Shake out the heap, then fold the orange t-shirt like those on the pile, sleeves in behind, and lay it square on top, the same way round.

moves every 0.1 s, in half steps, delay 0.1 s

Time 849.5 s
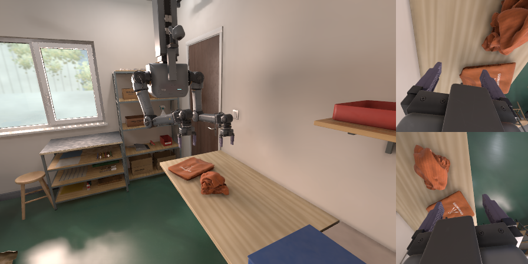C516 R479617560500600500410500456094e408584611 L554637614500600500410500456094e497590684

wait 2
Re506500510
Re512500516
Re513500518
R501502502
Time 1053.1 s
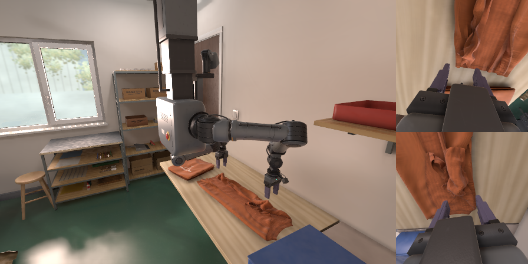C516 R603674496500600500584500554064e594562436 L543677598499600500416499446058e460644571

R495542510 L503538493
R497544507 L502542496
R498546504e501522521 L501546497
R498542501 L501542497
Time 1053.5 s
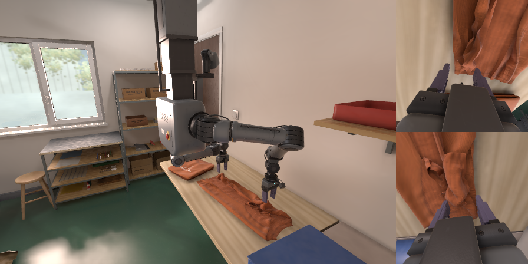C516 R602683498500600500584500554064e595568441 L544685596499600500416499446058e459644568

R500530500 L500532500
R500520500 L500520500
hold
hold
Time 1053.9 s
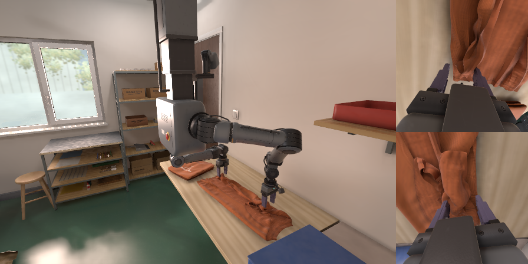C516 R601690499500600500584500554064e595572444 L544693596499600500416500446058e459645567

L501500502
hold
R500500500500500500460 L500500500500500500460
R500500500500500500460 L500500500500500500460
R500500500500500500460 L500500500500500500460
hold
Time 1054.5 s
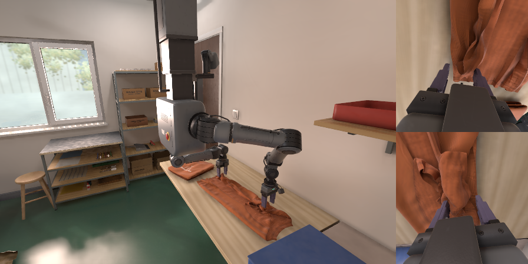C516 R601691499500600500584500554064e595572444 L544693596499600500416500446058e459645567

L500498500500500500460
R500500500500500500460 L500500500500500500460
R500500500500500500461 L500500500
hold
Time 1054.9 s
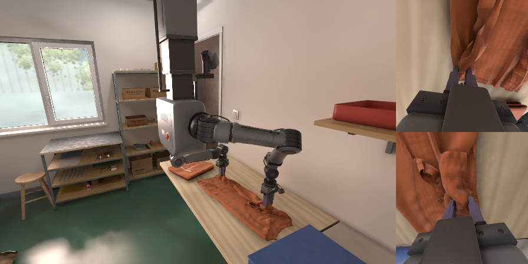C516 R601691499500600500584500554025e595572444 L544693596499600500416500446011e459645567

hold
hold
hold
hold
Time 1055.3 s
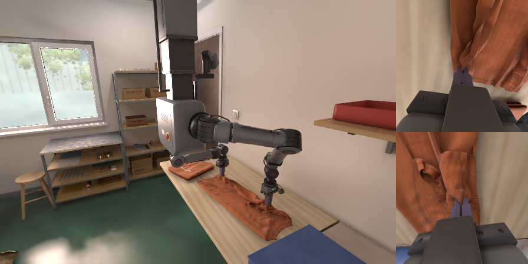C516 R601691499500600500584500554006e595572444 L544693596499600500416500446003e459645567

hold
hold
Re498510492
Re493528481
Re489542474
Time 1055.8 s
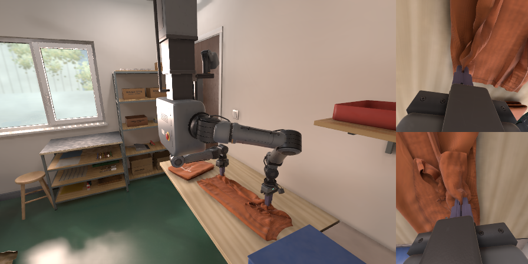C516 R601690499500600500584500554006e594573443 L544693596499600500416500446003e459645567

Re487542471
Re485544476
Re483546475
Re481546481
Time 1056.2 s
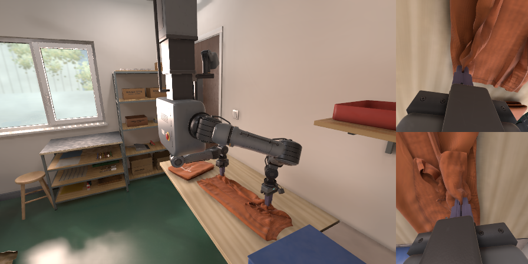C516 R601690499500600500584500554006e592582437 L544693596500600500416500446003e459645567

Re481544484
Re480542486
Re479544489
Re478544490
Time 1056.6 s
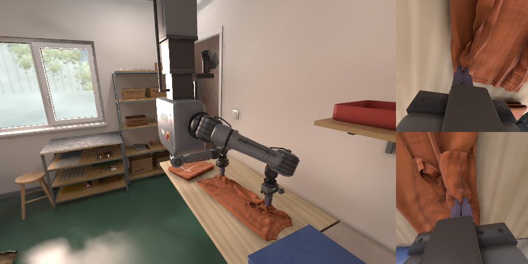C516 R601690499500600500584500554006e587591433 L544693596499600500416500446003e459644567

Re477544493
Re476542496
Re480534498
hold
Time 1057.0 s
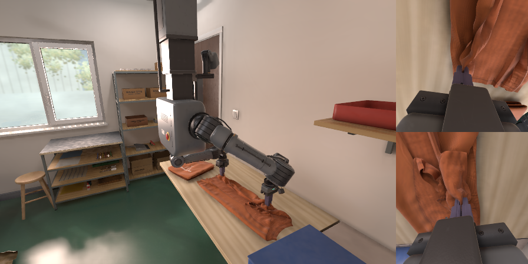C516 R601690499500600500584500554006e582601432 L544693596499600500416500446003e459645567

hold
hold
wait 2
R504492502 L503496505
R510484505 L506490513
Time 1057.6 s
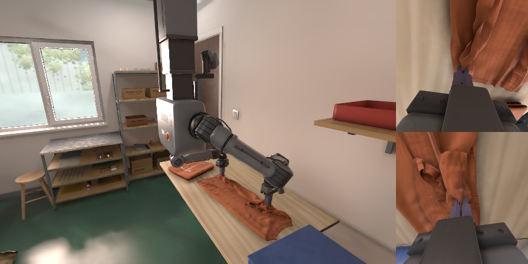C516 R601691499500600500584500554006e581603432 L544693596499600500416500446003e459645567

R521474511e519474512 L508482521
R526466515e526462519 L511478526
R530462514e525460518 L513478529
R528466516e521464520 L513480532
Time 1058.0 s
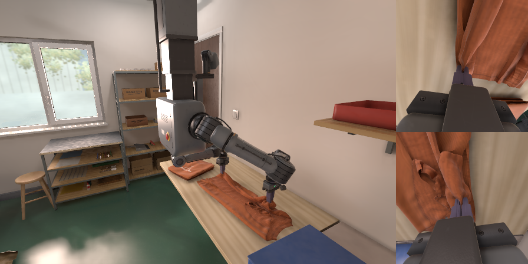C516 R605685501500600500584500554006e585598434 L545690600500600500416500446003e462644568

R529466517e521460520 L510482531
R531466516e521460522 L510482531
R533468515e518462522 L510484531
R531470516e516464523 L510486531
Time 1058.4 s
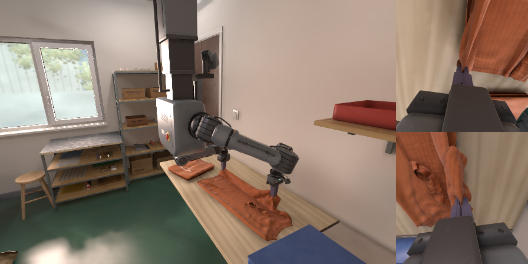C516 R612678504500600500584500554006e589590438 L548685607500600500416500446003e466644571

R526476512e513472520 L507490526
R518484510e508478514 L504494518
R508492505 L501498509
hold
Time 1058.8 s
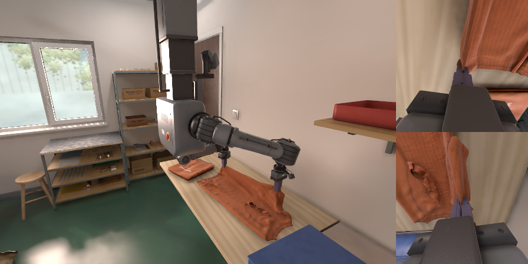C516 R617672507500600500584500554006e592583443 L550683613500600500416500446003e470643573

hold
hold
hold
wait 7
R500500496502500496500 L498500497502500496500
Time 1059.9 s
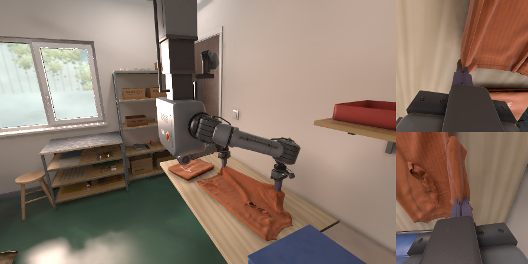C516 R617672507500600500584500554006e592583443 L550683613500600500416500446003e470643573

R494500490506500491500e497494469 L496500493505500490500
R487502482509500485500e493492446 L493502488509500485500
R485504479512500481500 L490502487512500481500
R482504478514500480500 L490502487514500480500
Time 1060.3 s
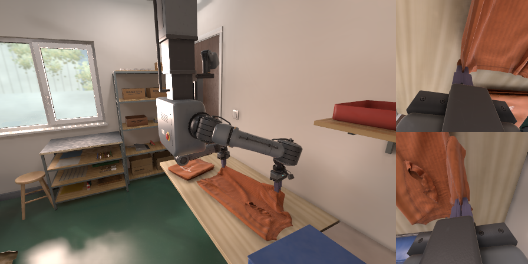C516 R616672505507600504584492554006e591582436 L549683612506600504416507446003e465644571

R481504481515500479500 L490502487515500479500
R484504482514500477500 L490504487515500479500
R481504481512500478500 L490504487514500477500
R482506483515498479500 L490504487514500477500
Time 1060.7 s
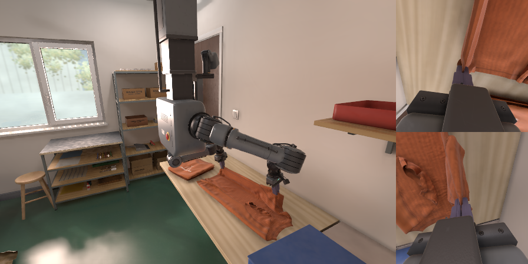C516 R613673501523596514581473552006e587583422 L547684609522597515419526448003e452645566

R482508483515498479500 L488506488512500478500e442492474
R481512484514500477500 L487508489512500478500e446490472
R481514484514500477500 L488510488515500479500e445488475
R481518484515500479500 L487512489515500479500e444486481
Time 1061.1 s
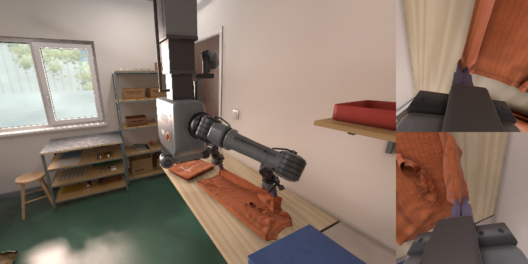C516 R608675497538589524575455549006e580584409 L544685606537590524425544451003e440643561

R482520485515500479500 L487514489514500477500e445484480
R482522485514500477500 L489514490514500477500e451482481
R483522487514500477500 L490514492515500479500e456482482
R485524488514500477500 L491516494515500479500
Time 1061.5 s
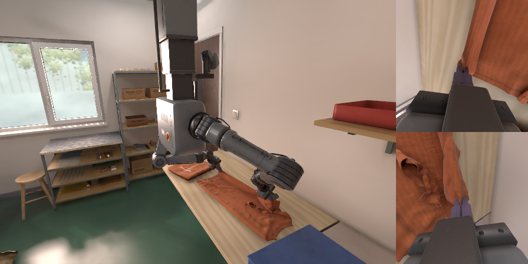C516 R604679494551580533567439543006e573586400 L542688604551579533433561457003e428640557

R487526487514500477500 L490516495514500477500
R488530488514498477500 L490518495514500477500
R488532491514500477500 L492518495514500480500
R491524494512500481500 L495514496511500484500
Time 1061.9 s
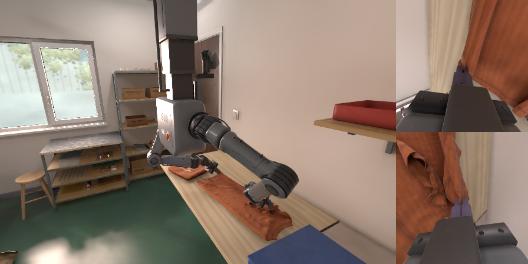C516 R600685491562567541556426536005e569593399 L539692602563566541445575464003e421636554

R493516497508500486500 L497510499507500489500
R499508498 L498506501503500493500
L500502500
hold
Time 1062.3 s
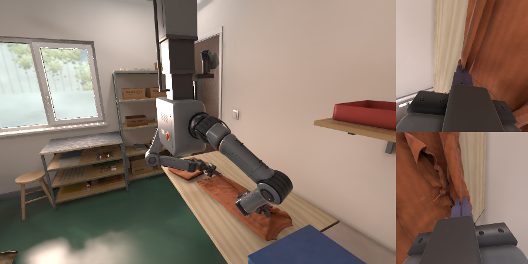C516 R599689490569558544548418531005e567600402 L538694602569558544452582469003e419635553

L500500500
hold
hold
hold
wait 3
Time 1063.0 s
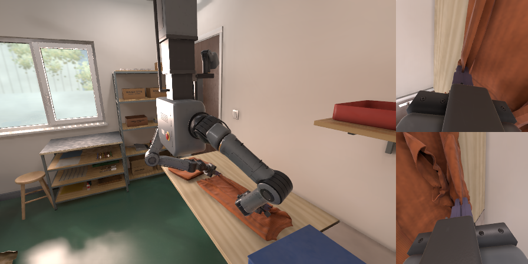C516 R599689490569558544549418531005e567600402 L538694602569558544452582469003e418635553

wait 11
R496500498 L493500497
R490500495 L487500494
R481500488 L479500489
R474498485 L473500486
R474498485501500497500 L469500484
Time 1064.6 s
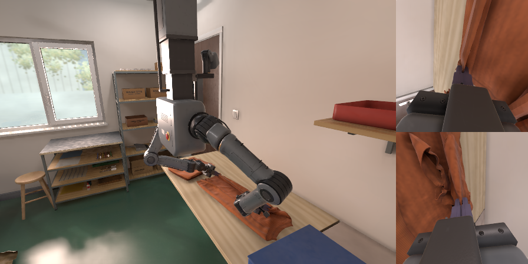C516 R597689489568558544549418531005e566600402 L536694600569558544452582469003e416634552

R477500486 L471498483
R481500488e499502498 L477498489
R488500491 L484500493
R495498496 L493500497
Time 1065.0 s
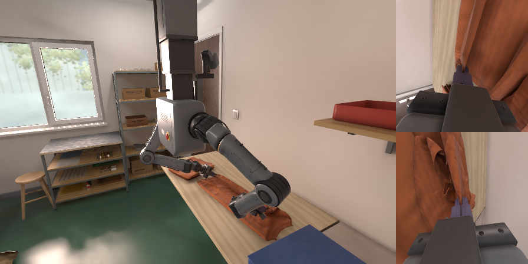C516 R591689486569557544548418531005e564601400 L530694597569558544452582469003e411630551

hold
R500500500
hold
hold
hold
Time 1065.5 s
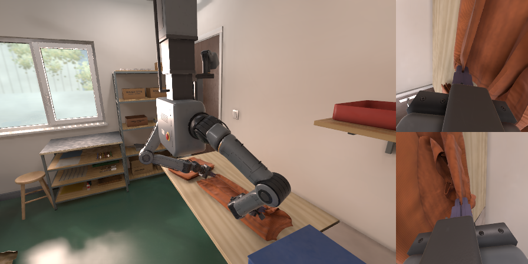C516 R591689485569557544548418531005e564601400 L529694596569558544452582469003e410630550

hold
R500500500500500500521 L500500500500500500519
hold
hold
R502500499
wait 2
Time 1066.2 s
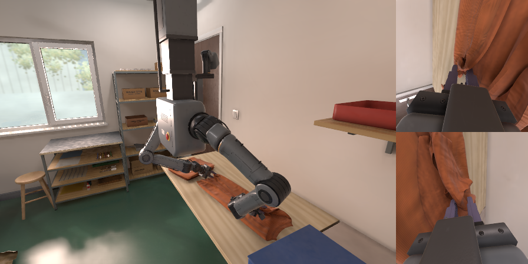C516 R591689485569557544548418531026e564601400 L529694596569558544452582469022e410630550

hold
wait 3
R493498497 L495498496
R485494491 L485494491
R473488483 L474488485
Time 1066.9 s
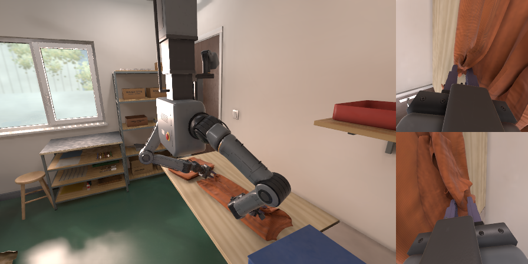C516 R590688485569557544548418531026e564601400 L528694596569558544452582469022e410630550

R465482477 L469482479e472474482
R469478479495500508500 L470478481497500507500e476476480
R477478486490502518500 L477478486489500516500
R486476492486500523500 L487476489486500523500
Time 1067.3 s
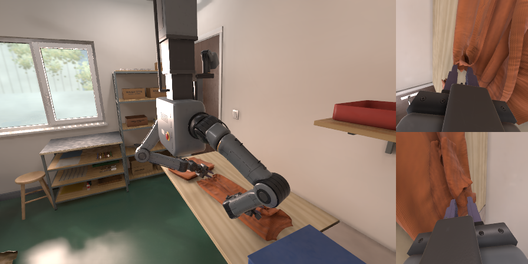C516 R584685481568560544550420533026e562598396 L522690592567560544450580468022e404625547

R487474494483500527500 L489474493485500526500
R489474493483500527500 L490474492483500527500
R490474495485500526500 L492474495482500525500
R494474499486498523500 L494474499484500524500
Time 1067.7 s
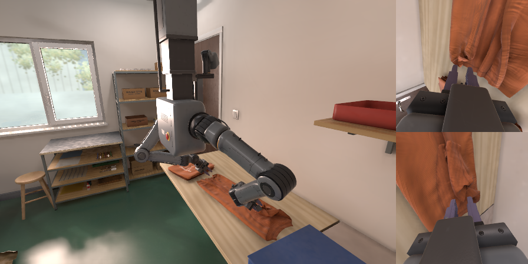C516 R581680479555576535564434541026e563586390 L519684590555576536436566459022e405625546

R497476502488498522500 L497476499486500523500
R499478503486500520500 L502478499488500522500
R501480506489500516500 L506480501488500519500e547542588
R504482510491500515500e539490533 L512480500487500517500e546536659
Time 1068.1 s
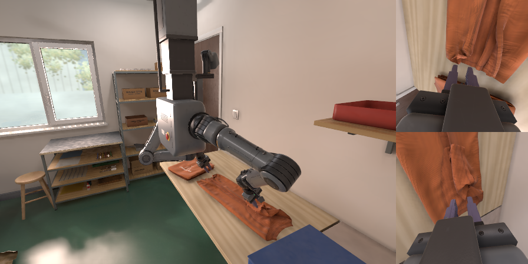C516 R580674479542586528572449547026e564578388 L518679590541587527427549453022e412631548

R503484512491502515500 L508482505489500516500e555514712
R509480518490502518500 L507480512489500521500e569490716
R510476524488500522500 L510478517485500526500e576482662
R517470532484500524500 L517472520484498528500e576492589
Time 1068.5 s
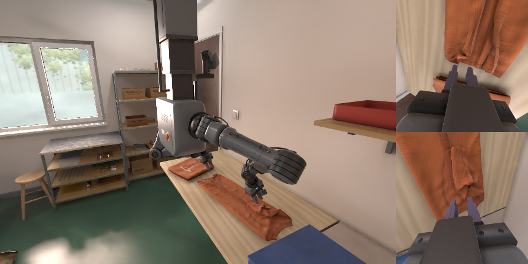C516 R580670482533592522577461550026e573576396 L520675590530594518421535450022e424634588

R520470532483500522500e560486583 L524470516483498527500e575502546
R516476530487500517500e545484566 L521474515486500523500
R512484523491502512500 L516482511489500516500
R503492512494502509500 L508492505494500509500
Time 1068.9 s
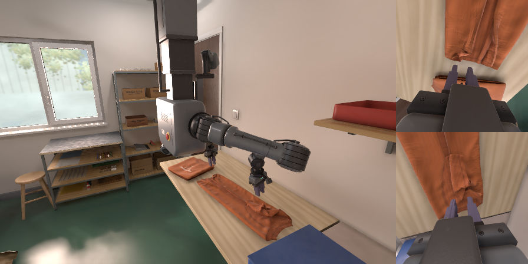C516 R585663488519598512582478553026e584574411 L525668594511599507417514446022e439634601

R500496504498500504500
L498500501
hold
R501500502500500500524
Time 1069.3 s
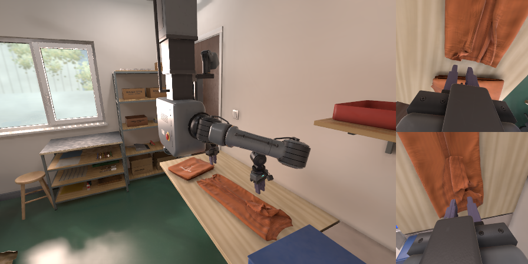C516 R585662490515598509583483553026e586573414 L526667594507600504416509446022e443634602

R505506504499500503500
R510514508498500504500
R517526513497500507500
R522538517494500509500
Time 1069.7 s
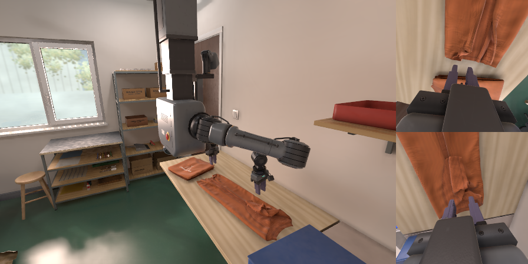C516 R586663491513599508583484553040e586574416 L526667594508600505416509446022e443634602

R522542517492500510500
R521544515495500510500
R517546513495500510500
R512546509493500511500
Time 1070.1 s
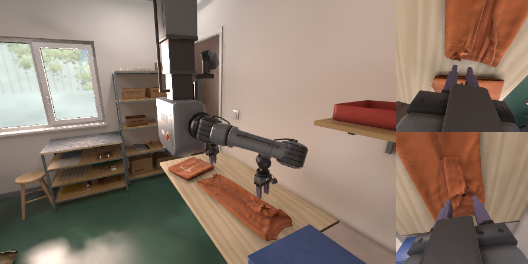C516 R591672494506600504584493554050e589578423 L526667595508600505416509446022e443634602

R509546506495500508500 L500500500
R508548505
R504550502
R504550502e499518517
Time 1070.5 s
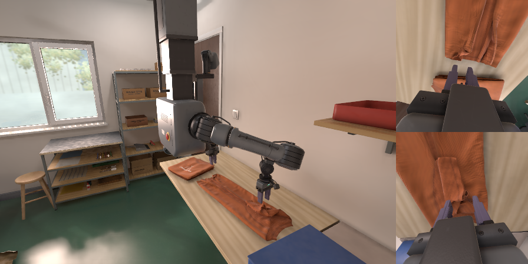C516 R593683496500600500584500554050e589583429 L526667595508600505416509446022e443634602

R504540502500500500500
R503528501
R500516500
R500506500
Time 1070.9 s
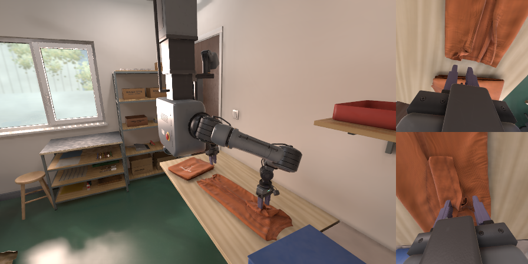C516 R594692496500600500584500554050e589587432 L526667595508600505416509446022e443634602

hold
hold
hold
R500500500500500500460
R500500500500500500460
R500500500500500500460
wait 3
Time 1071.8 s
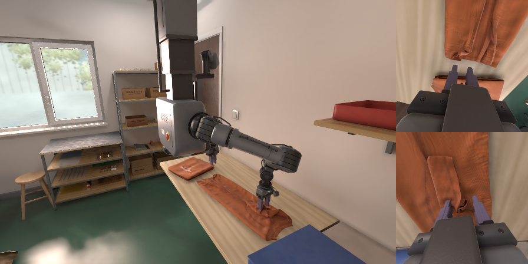C516 R594693496500600500584500554050e589587432 L526667594508600505416509446022e443634602

hold
R500500500500500500460
hold
hold
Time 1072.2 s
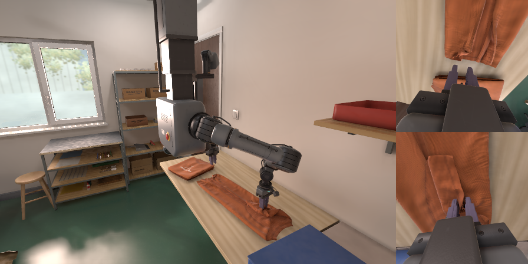C516 R594693496500600500584500554012e589587432 L526667594508600505416509446022e443634602

hold
hold
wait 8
R497492499502500496500
R493484500507500489500
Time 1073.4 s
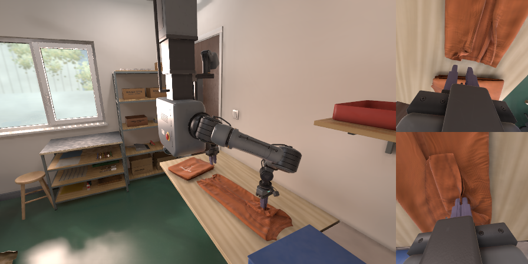C516 R594693496501600500584499554004e589587432 L526667595508600505416509446022e443634602

R488474496512500481500
R484470493514500477500
R481476493516500476500
R480486494518498475500
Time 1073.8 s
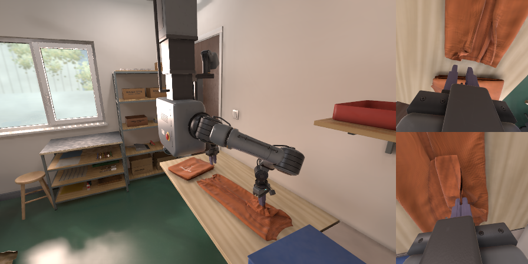C516 R591687495515598509583482553004e587585424 L526667594508600505416509446022e443634602

R478494490518498475500
R477498489518500475500
R475502490518500475500
R475504490518500475500
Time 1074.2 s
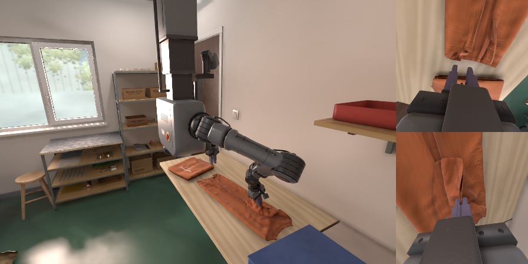C516 R586686493533592521577461550004e581586412 L526667594508600505416509446022e443634602

R479502492516500476500e460516454
R483502492512500478500e466522467
R486504492514500480500e471530483
R485508495515498479500e475542497
